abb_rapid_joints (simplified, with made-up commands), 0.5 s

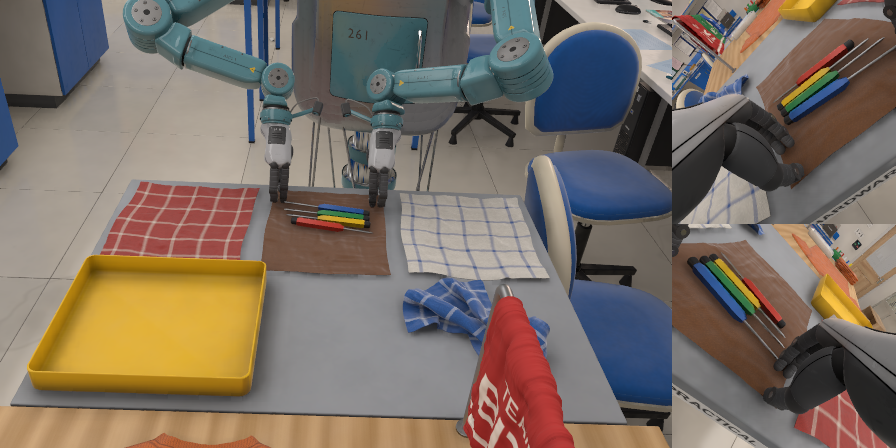R joints 70 50 -110 133 8 -75 96, 371 -162 16, 3 0 -100, 99 13 3, 24, tips 15 27 125, 21 66 126, 4 67 125. L joints 82 9 -122 121 28 -96 133, 350 31 17, 4 0 -100, -99 -12 -4, 24, tips 15 -27 124, 21 -66 126, 4 -66 125. Torso joints 308. Base. Camera 1446 62 685, -82 -8 -56, -13 99 5
T_ROB_R: MoveAbsJ [70.4,50.0,-110.4,132.7,7.8,-74.7,96.0], v10, fine, tool0;
T_ROB_R: g_MoveTo 24.4;
T_ROB_R: Set_thumb [15.2,26.9,124.6];
T_ROB_R: Set_index [21.0,66.2,125.5];
T_ROB_R: Set_middle [4.2,66.5,125.0];
T_ROB_L: MoveAbsJ [82.2,9.3,-121.7,121.2,28.3,-96.5,132.6], v10, fine, tool0;
T_ROB_L: g_MoveTo 23.8;
T_ROB_L: Set_thumb [14.9,-27.4,123.9];
T_ROB_L: Set_index [20.8,-66.0,125.8];
T_ROB_L: Set_middle [4.2,-66.3,125.1];
Set_torso [308.2];
Set_base [0.0,0.0,0.0];

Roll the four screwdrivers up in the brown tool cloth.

T_ROB_R: MoveAbsJ [70.1,49.8,-110.5,132.3,7.6,-74.5,96.0], v10, fine, tool0;
T_ROB_R: g_MoveTo 23.9;
T_ROB_R: Set_thumb [15.2,27.9,124.6];
T_ROB_R: Set_index [21.0,66.3,124.7];
T_ROB_R: Set_middle [4.2,65.8,125.5];
T_ROB_L: MoveAbsJ [82.1,9.3,-121.8,121.0,28.1,-96.3,132.6], v10, fine, tool0;
T_ROB_L: g_MoveTo 23.9;
T_ROB_L: Set_thumb [15.1,-27.1,124.0];
T_ROB_L: Set_index [20.8,-65.9,125.8];
T_ROB_L: Set_middle [4.2,-66.2,125.9];
Set_base [-0.1,0.2,0.0];
